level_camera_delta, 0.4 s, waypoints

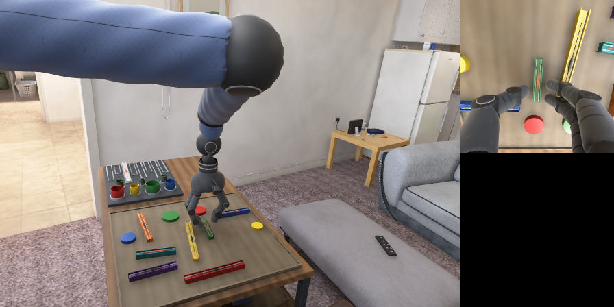R -50 564 871, 0 100 0, -94 0 -34, 30, tips 0 -27 177, 15 26 178, -15 26 178. Base. Camera 616, 2 35 94, 100 -5 0

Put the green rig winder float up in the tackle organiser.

R500509500500500500491t500506500i500496500m500495500 B500500500
